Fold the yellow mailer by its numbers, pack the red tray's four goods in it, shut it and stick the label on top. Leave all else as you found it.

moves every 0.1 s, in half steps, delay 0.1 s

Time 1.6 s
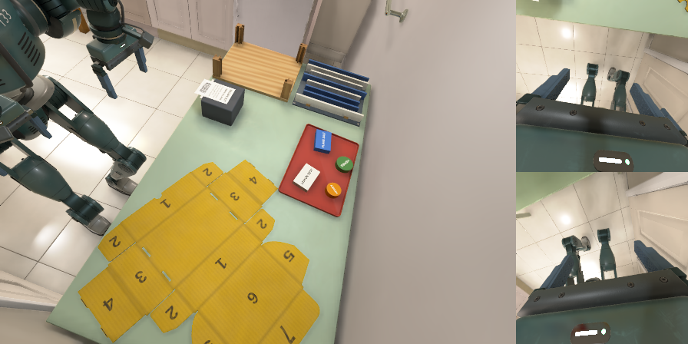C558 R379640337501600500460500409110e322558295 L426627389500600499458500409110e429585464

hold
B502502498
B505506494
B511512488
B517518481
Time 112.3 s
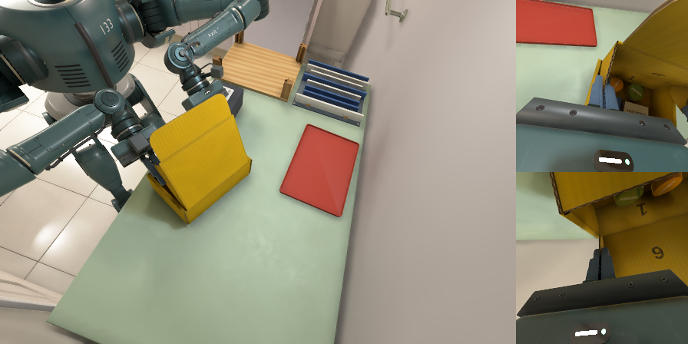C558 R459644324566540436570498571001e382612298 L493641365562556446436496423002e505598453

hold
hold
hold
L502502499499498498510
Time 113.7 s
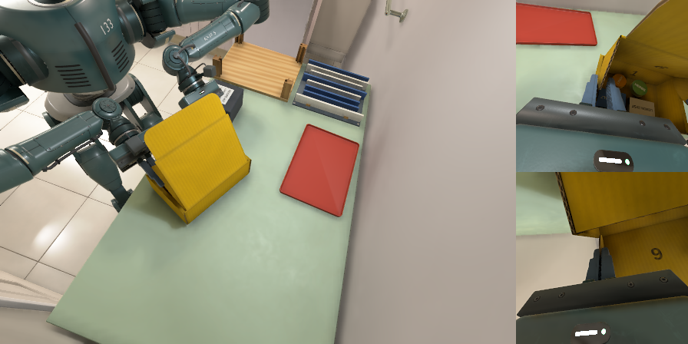C558 R459646324568535436569499573001e382611298 L487642372557565450435499424026e505597455

L510460577543520541540
L532440555537536526500
L534426529530550509500
L535422502527554499500
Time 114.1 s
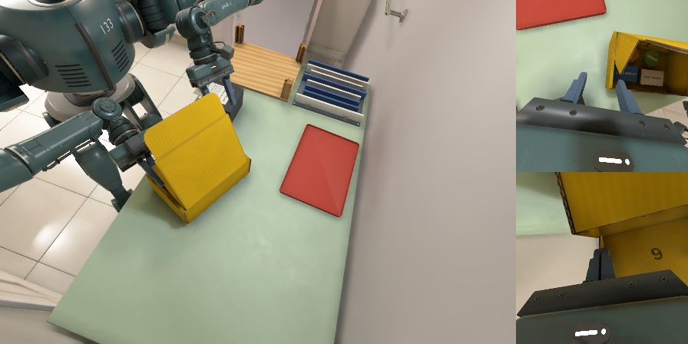C558 R459645324568535436569499573001e382611298 L491631383534585460419505442062e502595474

L536422483526556497500e496472484
L533426468525556496500e499464460
L530426463525556496500e500464445
L529428461525556496500e498462433
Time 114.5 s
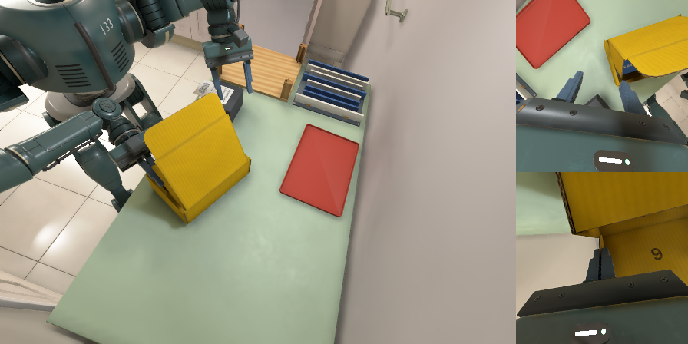C558 R459645324568535436568499573001e382611298 L498615378521591465403514479066e501588467

L526430456525556496500
L510440447524556494500
L491454437525556496500
L471474429525556496500
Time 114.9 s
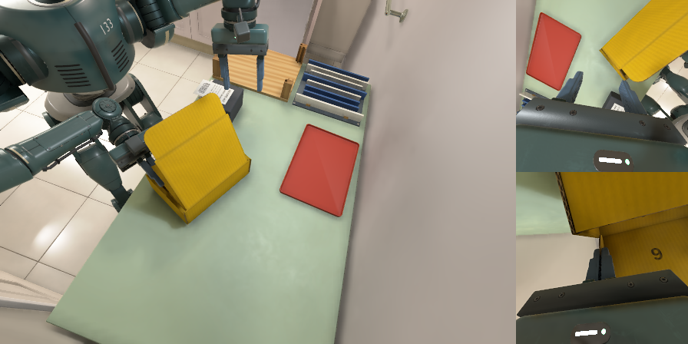C558 R459645324568535436569499573001e382611298 L500603367512596476404517522066e499581449

L455492426525556496500
L447506428524556494500e466482400
L446514434522552495500e462488409
L450534450514536497500e476502435
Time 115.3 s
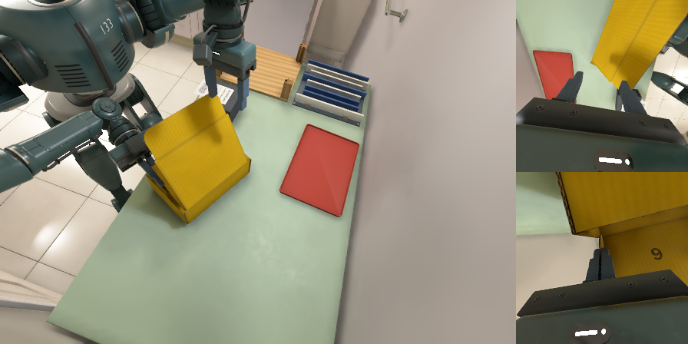C558 R459646324568535436568499573001e382611298 L490603353508599490421513560066e492577428

L452552471508520498500e494516467
L457554501e511516503
L459546525499502498500
L467544532496500497500
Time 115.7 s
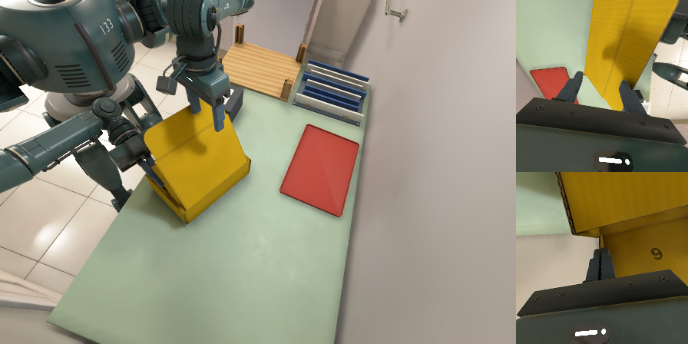C558 R459646324569535436568499573001e382611298 L481613351509599492427512567066e493579426

L476552522496500497500
L488558511496500497500
L499558503498500496500
L509554495498500496500
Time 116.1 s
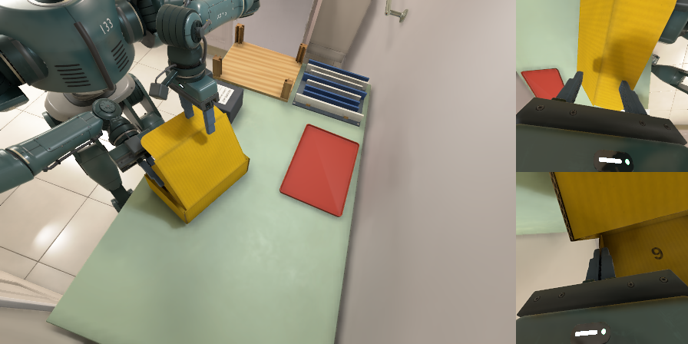C558 R459646324569534436568499573001e382611298 L477623354511599489427515567066e497584429

L517550489498500496500
L524542482
L525534479e501510493
L519520485e499504494
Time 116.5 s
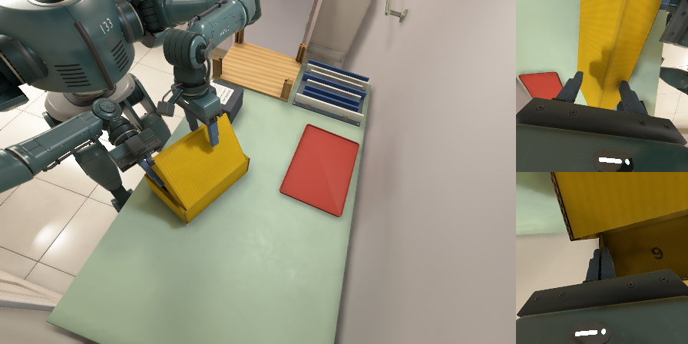C558 R459646324569535436568499573001e382611298 L481630351512599489428516567067e498587428

hold
hold
hold
L504504500499498498464
hold
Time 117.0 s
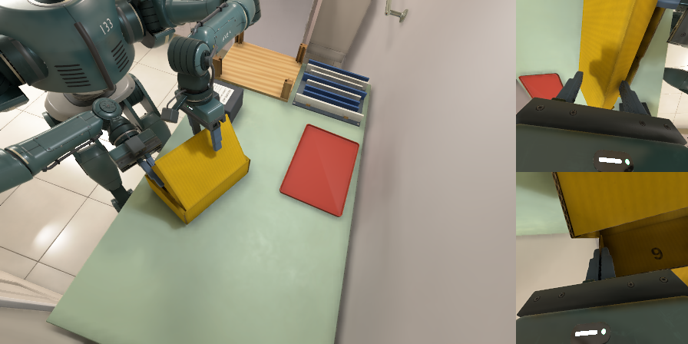C558 R459646324568535436569499573001e382611298 L481631350512599489427516567065e497587428

L504504498
hold
hold
hold
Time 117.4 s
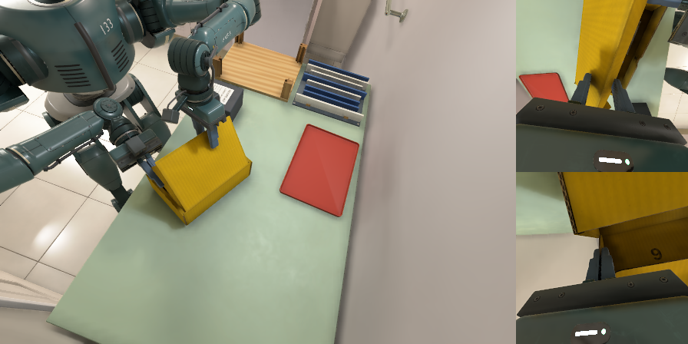C558 R458646324568536436569499572001e382611298 L482631350513599489427517567032e497587428

hold
hold
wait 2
R501498502498498496510 L499502498498500501492
hold
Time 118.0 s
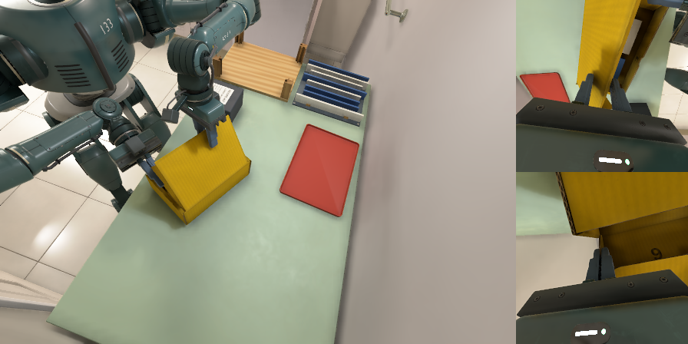C558 R459646324568535436569499572006e382611298 L482631350513598488427518566030e497587428

L500502500
L500502500501500502500
hold
hold
hold
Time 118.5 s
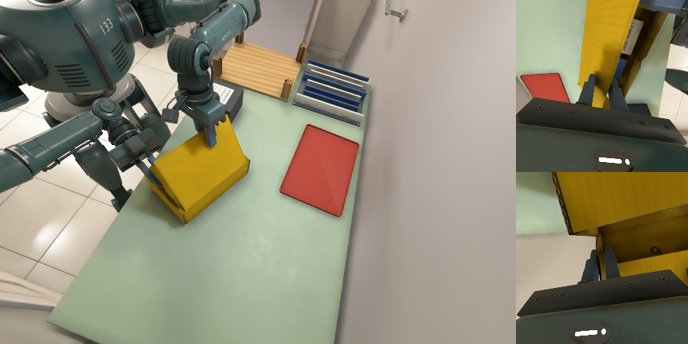C558 R458645324569534436569499573011e382611298 L482631350513598488427518566024e498587428

R468504529510500510500e507468505 L501500502
R437506555521500523500e510436510 L503500501501500502500
R432502546527500533500e492430507
R440500512533502539500e449450486 L501502502500500500500
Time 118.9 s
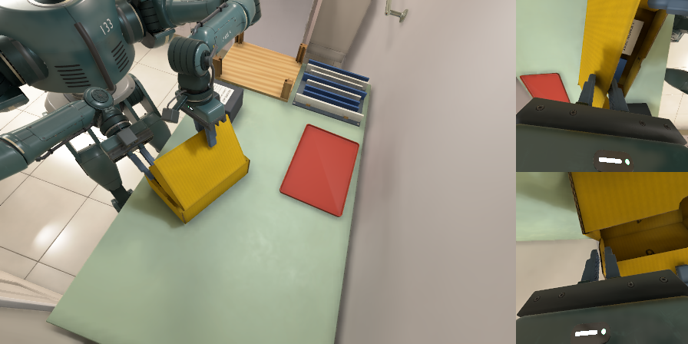C558 R449646332563550441568499573011e382602299 L482631350512599488427517567024e497588428

R431494460536502542500 L497506504495502496500
R421488427535498543500 L492512507489502488500
R442480438513484536500 L490518510486500483500
R474476469491468530500 L487526514482500480500
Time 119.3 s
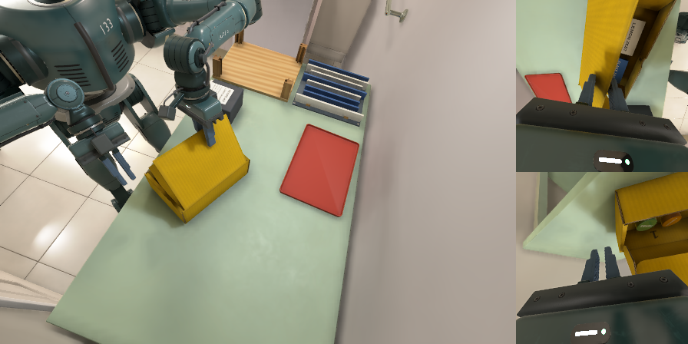C558 R435643322547577456566502575011e357598293 L480633351520596482430527566024e499587431

R490478485479460528500 L486532517479500477500
R492478486475458525500 L484538518477500474500
R491478484473456526500 L486542517477500474500
R494478485475458525500 L489544513478500476500
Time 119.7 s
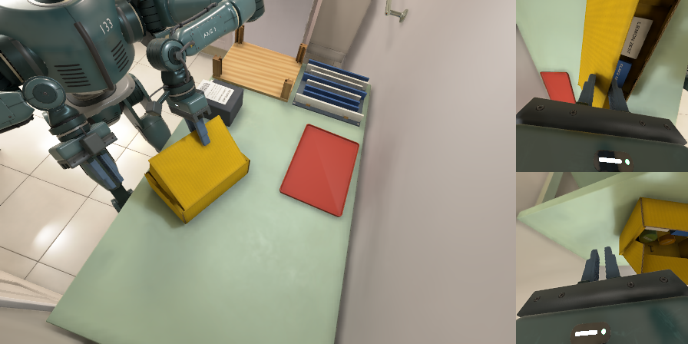C558 R433639319546578458538526589011e351595294 L477639355536587466437550559024e500588435

R494478485475458525500e481480506 L491542509479500477500
R492480486477460524500 L493538508482500480500
R495486491485474515500 L496524505489500488500e498502492
R498496496495490507500
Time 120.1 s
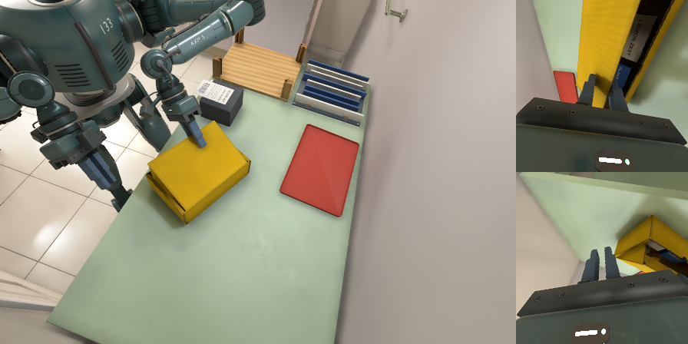C558 R432634316545579458509543590011e347592295 L475646357547576455445565552024e501590434

hold
hold
L493508508518498520534
L484514516536498537500
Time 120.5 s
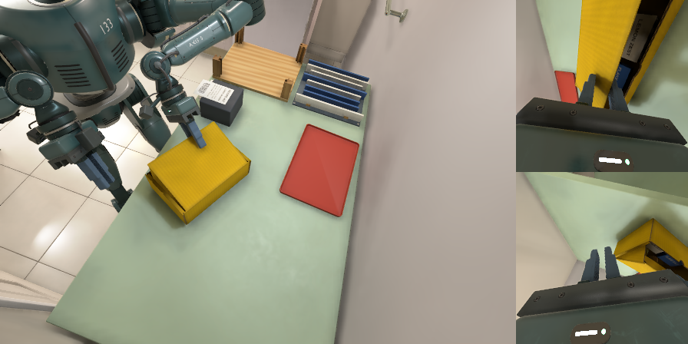C558 R432634316545579458508543590011e348592295 L475647357544579458442561554030e501590435

L480514518545498549500
L482512517546500550500
L486514512546500550500
L492518507542500548500
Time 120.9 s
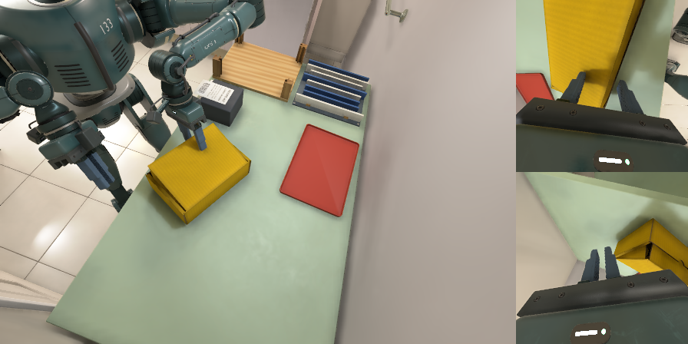C558 R432635316545579458508543590011e348592295 L471649361514598487428519567058e501593433

L496526505529500532500
L498530501
L498522501
hold
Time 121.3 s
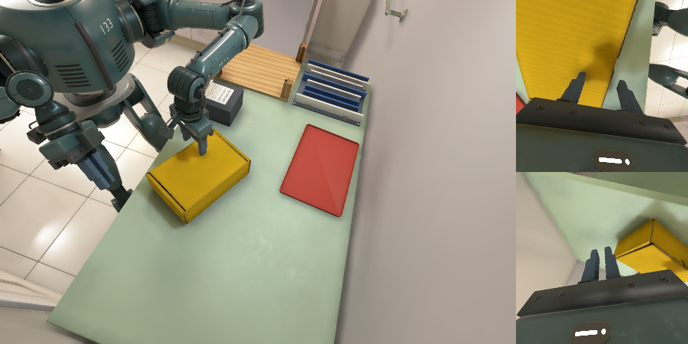C558 R432635316545579458508543590011e348592295 L471653361500600500427500568058e501597430

L500504500
hold
L502496499499498503500
L518456495492490507500e502482520
L539412488485482510500e503472535
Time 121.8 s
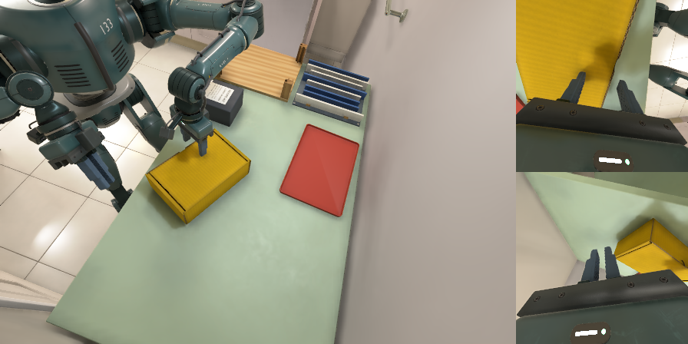C558 R432635316545579458508543590011e348592295 L472651361498600498425500566058e502597431

R500498500 L571398480480478513500e504474541
L592418473481478515500
L610428468481476515500
L604436469482478512500
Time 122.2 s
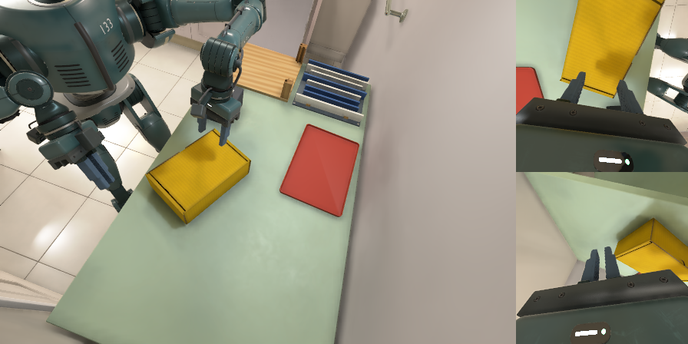C558 R432634316545579458508543590011e348592295 L490631355489598483415500552058e502593438

L565462481488486507500
L525486491
hold
hold
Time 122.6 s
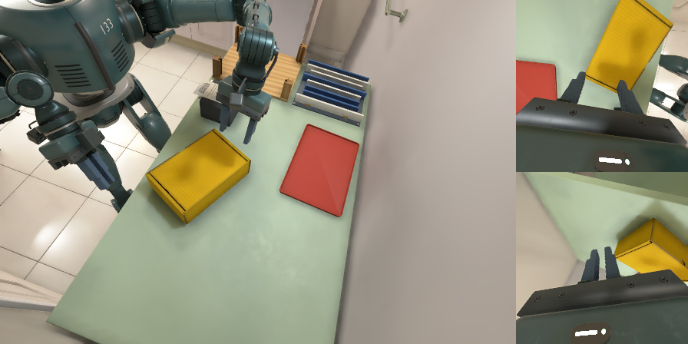C558 R432634316545579458508543590011e348592295 L498626352487596477412500547058e502593438

hold
hold
B497500504
B489498517
B478495535
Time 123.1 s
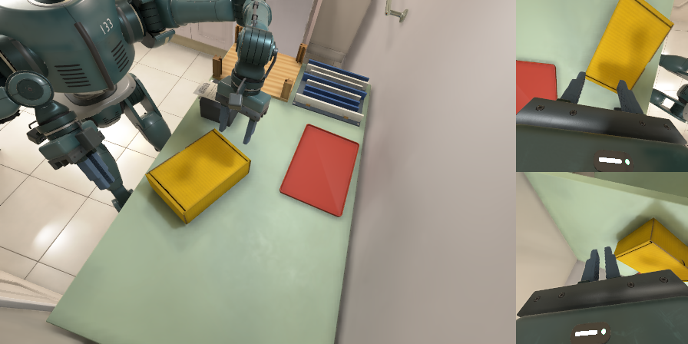C558 R432635317545579458507543590011e349592295 L498627354488597477411500546058e501593441

B468493551
B460491561
B457490566
B459491564
